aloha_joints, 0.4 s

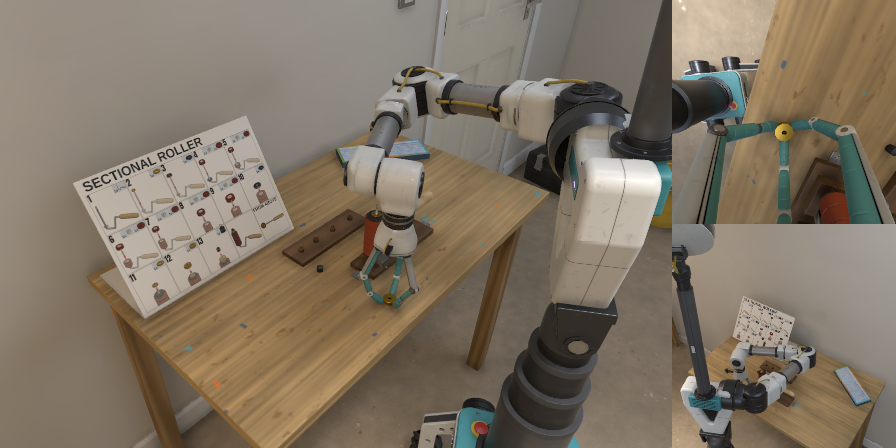R joints 85 34 -94 123 -103 87 -54, 347 -39 792, 0 0 -100, 81 -58 0, 24, tips 0 -18 198, 16 9 199, -16 10 199. Torso joints 286. Base. Camera 240 731 1555, 23 -77 -59, -96 -29 1
[1.486, 0.592, -1.643, 2.154, -1.791, 1.515, -0.943, 0.14, 0.000, -0.018, 0.198, 0.016, 0.009, 0.199, -0.016, 0.010, 0.199, 0.286, 0.000, 0.000, 0.000]

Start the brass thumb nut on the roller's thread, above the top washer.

[1.492, 0.593, -1.638, 2.157, -1.783, 1.519, -0.942, 0.05, 0.000, -0.010, 0.196, 0.004, 0.002, 0.194, -0.004, 0.002, 0.194, 0.286, 0.000, 0.000, 0.000]
